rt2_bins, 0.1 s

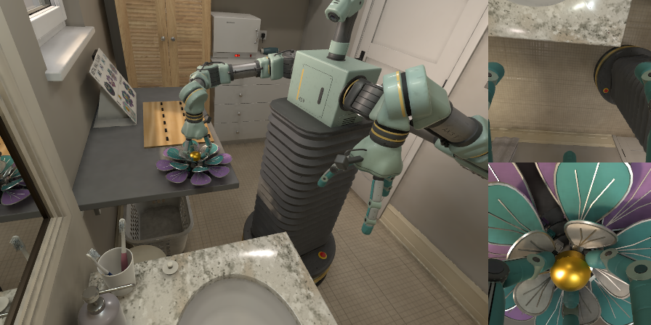R 536 -96 70, 0 0 -100, -8 100 0, 39, tips 0 -26 145, 24 14 146, -24 16 145. L 372 477 276, 0 0 -100, 40 -91 0, 142, tips 0 82 147, 71 -41 147, -71 -41 147. Base. Camera 818 707 645, -44 -69 -58, -87 48 9

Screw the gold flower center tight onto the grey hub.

0 128 128 131 128 128 137 183 128 128 128 128 128 128 128 128 128 128 128 128 128 128 128 0 128 128 128 128 128 128 128 128 128 128 128 128
